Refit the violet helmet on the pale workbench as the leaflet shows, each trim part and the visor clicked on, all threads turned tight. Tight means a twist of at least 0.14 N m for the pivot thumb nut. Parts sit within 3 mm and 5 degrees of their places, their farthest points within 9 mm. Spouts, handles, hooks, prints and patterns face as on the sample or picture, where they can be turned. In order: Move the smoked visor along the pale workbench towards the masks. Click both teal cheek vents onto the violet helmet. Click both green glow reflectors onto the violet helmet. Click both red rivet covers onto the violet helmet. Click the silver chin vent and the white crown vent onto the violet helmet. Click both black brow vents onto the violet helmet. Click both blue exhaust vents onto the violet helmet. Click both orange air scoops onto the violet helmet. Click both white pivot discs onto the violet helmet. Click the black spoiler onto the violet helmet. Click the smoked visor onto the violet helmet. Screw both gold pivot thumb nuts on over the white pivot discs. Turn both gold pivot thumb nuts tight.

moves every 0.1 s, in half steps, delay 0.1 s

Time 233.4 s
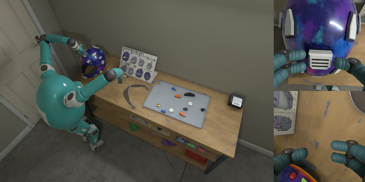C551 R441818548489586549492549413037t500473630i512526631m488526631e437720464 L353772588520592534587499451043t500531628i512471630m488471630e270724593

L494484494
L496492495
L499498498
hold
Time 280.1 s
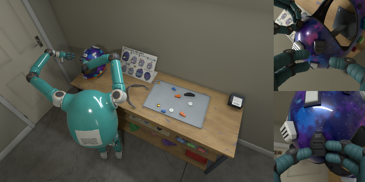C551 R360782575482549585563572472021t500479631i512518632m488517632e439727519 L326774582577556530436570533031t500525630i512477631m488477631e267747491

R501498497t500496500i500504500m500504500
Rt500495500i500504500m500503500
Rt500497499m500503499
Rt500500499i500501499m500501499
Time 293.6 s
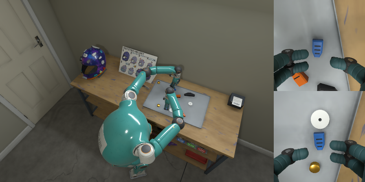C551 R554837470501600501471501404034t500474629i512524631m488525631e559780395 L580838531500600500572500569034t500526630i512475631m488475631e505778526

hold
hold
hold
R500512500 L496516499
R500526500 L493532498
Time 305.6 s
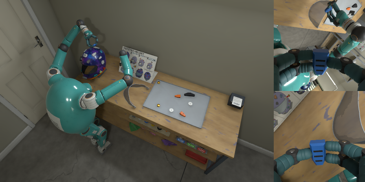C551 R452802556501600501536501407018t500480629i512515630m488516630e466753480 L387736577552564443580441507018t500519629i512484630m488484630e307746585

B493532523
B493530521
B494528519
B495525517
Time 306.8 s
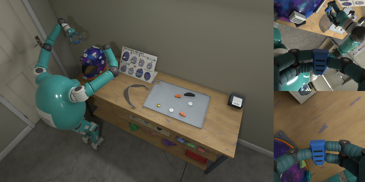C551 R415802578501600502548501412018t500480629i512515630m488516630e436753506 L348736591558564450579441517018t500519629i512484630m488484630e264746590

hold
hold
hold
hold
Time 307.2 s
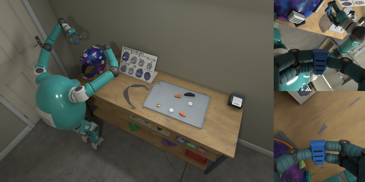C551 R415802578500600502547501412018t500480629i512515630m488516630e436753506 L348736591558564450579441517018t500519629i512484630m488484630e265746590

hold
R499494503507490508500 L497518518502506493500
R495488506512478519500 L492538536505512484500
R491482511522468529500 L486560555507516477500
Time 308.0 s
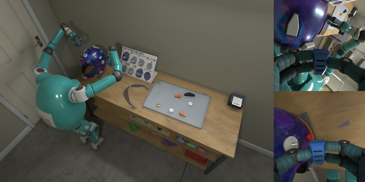C551 R410795582465591523566542437018t500480629i512515630m488516630e442759498 L343755609566553448562422499018t500519629i512484630m488484630e262758590

R461464529544480547500 L463594570524502471500
R458466528541486544500 L464590560526500477500
R460470527536492541500 L471582549524498482500
R469478520525496534500 L486564530517498488500
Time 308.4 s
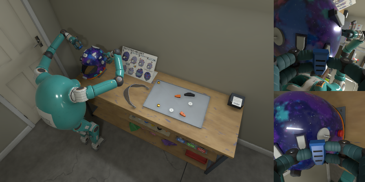C551 R402788588437567539556574462018t500480629i512515630m488516630e443770494 L336773622575548454547413486018t500519629i512484630m488484630e256770588

R480486515516500524500 L502548512513500494500
R488492508509500514500 L505524503508500498500
R496498501504500505500
L500500500
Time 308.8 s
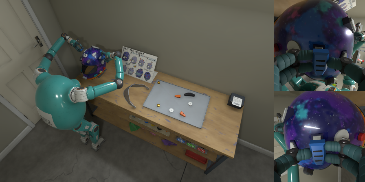C551 R396784592425548546541588475018t500480629i512515630m488516630e442778493 L335784626578548460542412477018t500519629i512484630m488484630e254775587

hold
R498502501 L502502499
R490506503 L506506492
R482510508498498501500 L510510486
R476512512 L514514483497500499500
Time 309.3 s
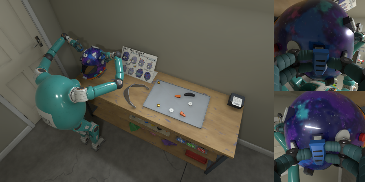C551 R395784592425547547541588475018t500480629i512515630m488516630e442778493 L336784625578548460542412477018t500519629i512484630m488484630e254776587

R478510511 L516516484
R482510510 L517512488
R485508507 L514508491500502500500
R489506506 L508506493
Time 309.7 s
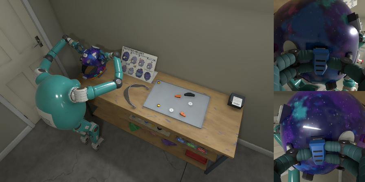C551 R391787594425548546541588475018t500480629i512515630m488516630e440779496 L339787622578547459542412478018t500519629i512484630m488484630e253779586

R493504504 L507504496
R495504504 L506504498
R497504503 L506504498
R496504501 L506504498
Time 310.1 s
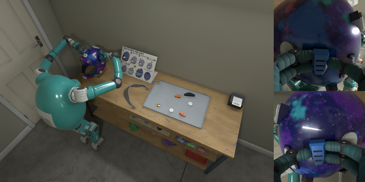C551 R389788595425548546541588475018t500480629i512515630m488516630e439780497 L341788621578547459541412478018t500519629i512484630m488484630e254780586

R496502501
L504502499
hold
hold
R493504504t500519489i500483490m500485492 L507506496t500482490i500517490m500515492
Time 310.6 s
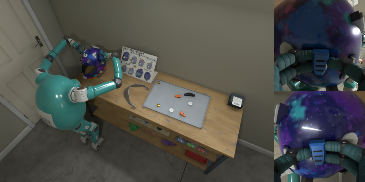C551 R389788596425548546541588475018t500480629i512515630m488516630e439780497 L341788621578547459541412478018t500519629i512484630m488484630e254780586

R487508506t500521488i500482489m500483491 L511508494t500480488i500518489m500517491
R484510509t500522487i500480488m500482491 L514510491t500479488i500519489m500518491
R480512510 L518512490
R478514511t500522486i500481490m500482490 L522514489t500479487i500519491m500518491
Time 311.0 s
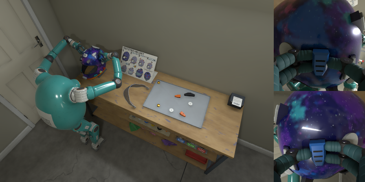C551 R388788596425548546541588475018t500480629i512515629m488516630e438780497 L341789621579547460541412478018t500519628i512484629m488484629e254780586

R477516514 L524516488
R475516514 L525514488
R501502504500500500500 L501502504500500500500
hold
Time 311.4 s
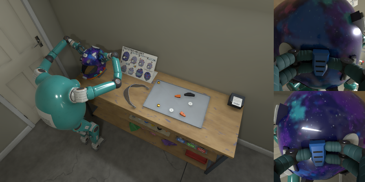C551 R388788596425547547541588475018t500480628i512515629m488516629e438780498 L342789621579547460541412478018t500519628i512484629m488484629e254780585

hold
hold
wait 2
R498504507 L507504502499502503500
R496504508498498501500 L508504499
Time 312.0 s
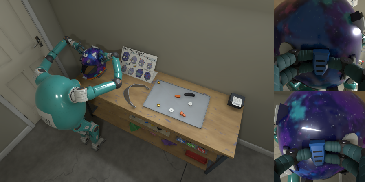C551 R388788596425548546541588475018t500480629i512515630m488515630e438780497 L341789621579547460541412478018t500519629i512484630m488485630e254780585

hold
hold
hold
R497502505 L505502503
R501502504 L501500504
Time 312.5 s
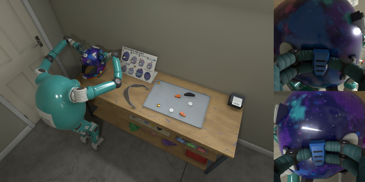C551 R388788596425548545541588475018t500480629i512515630m488516630e438780498 L341789621578547459542412478018t500519629i512484630m488485630e254780586

R503500503
L499500504t500478486i500519489m500518489
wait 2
Rt500512493i500490495m500490495 Lt500488494i500510495m500510495
Rt500499500i500499500m500499500 Lt500501500i500501500m500501500
Rt500498500i500501500m500501500 Lt500502500i500499500m500499500
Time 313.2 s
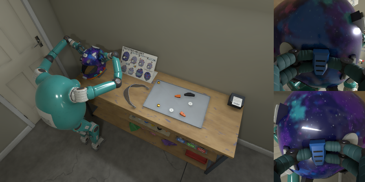C551 R388788596425548545541588475018t500480629i512515630m488516630e438780498 L341789621578547459542412478018t500519629i512484630m488484630e254780586

Rt500497500i500503500m500503500 Lt500503500i500497500m500498500
Rt500497500i500504500m500504500 Lt500503500i500496500m500497500
Rt500497500 Lm500497500
Rt500498500i500503500m500503500 Lt500502500
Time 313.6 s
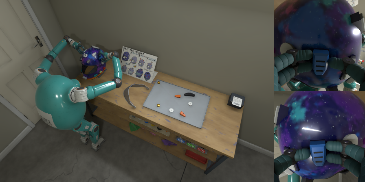C551 R389788596425548546541588475025t500477629i512519630m488519631e438780498 L341789621578547459542412478025t500523629i512481631m488481631e254780586

Rt500501500 L500500500t500500499i500498500m500497500
Lt500499500
Ri500501500
Lt500499501
hold
R508502493497500497500 L494490502500502500500
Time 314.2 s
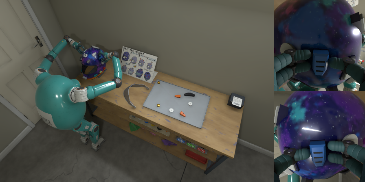C551 R389788596425548545541588475027t500477629i512521630m488521631e438780498 L341788621578547459542412478027t500523629i512478631m488478631e255780586

R524504482488500489500 L486474509503504501500
R543510472477504480500t500501500 L493448504508506504500
R563520461463512476500 L517422493513512508500
R573530454450522476500t500506498 L543408476519514513500
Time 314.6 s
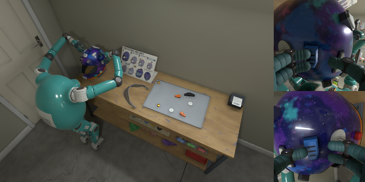C551 R395789592431561540549579463030t500475630i512521631m488521631e440775497 L340780622576550458543414473028t500523630i512478631m488478631e256775587

R570528455445532480500t500502499 L558404465521514514500
R561532460446538483500 L556410459519512515500
R550532467452540488500 L552420458519508515500
R538528473460538492500t500499500 L545436463516504512500
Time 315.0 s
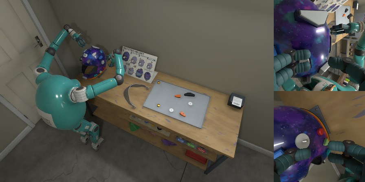C551 R409796583447580528545555430027t500478629i512522631m488521631e444765494 L350763616566563459547422458027t500523630i512478631m488478631e267760591

R528522481470532493500 L535454470513502508500
R515516489482520495500 L521472481508502506500
R505506496493508498500 L508486491
hold
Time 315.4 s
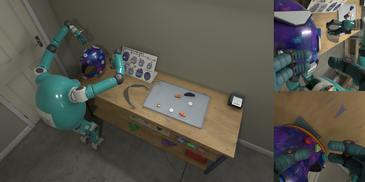C551 R415801578457588520528534410027t500477629i512522631m488521631e445762493 L358752609560571464551431449027t500523630i512478631m488478631e274751591

hold
hold
hold
B500499500
B500497499
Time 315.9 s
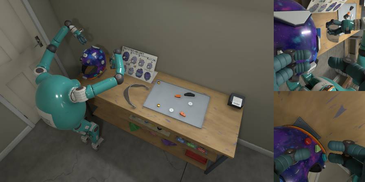C551 R416801578458588520528534410027t500477629i512522631m488521631e445762493 L358752609560571464551431449027t500523630i512478631m488478631e274751591

R500500500 B501493497
B502489495
B502486494
B502483493
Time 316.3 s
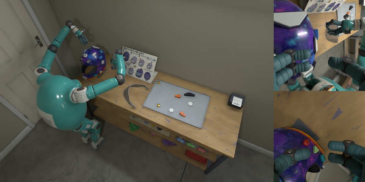C551 R419801576458588520527534410027t500477629i512522631m488521631e448762491 L361751608560571464551431449027t500523630i512478631m488478631e277751590

B503479492
B503476490
B503474489
B504471488
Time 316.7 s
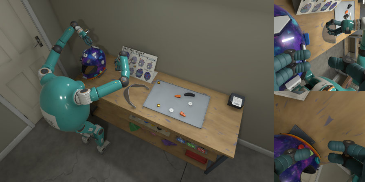C551 R431801570458588522524534409027t500477629i512522631m488521631e456762484 L375752603559571462549431447027t500523630i512478631m488478631e289751588

B504469487
B504467486
B504465485
B505464485
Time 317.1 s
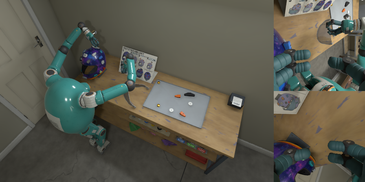C551 R448801559459588523521534408027t500477629i512522631m488521631e469762474 L393752595557571459547431445027t500523630i512478631m488478631e306751583

B505463485
B505462484
B505461484
B504461484
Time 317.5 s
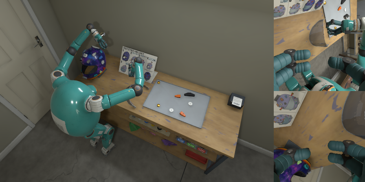C551 R468801547460588525516534407027t500477629i512522631m488521631e484762460 L414752585555571457545431443027t500523630i512478631m488478631e326751578

B504462484
B505463484
B505464485
B504465486
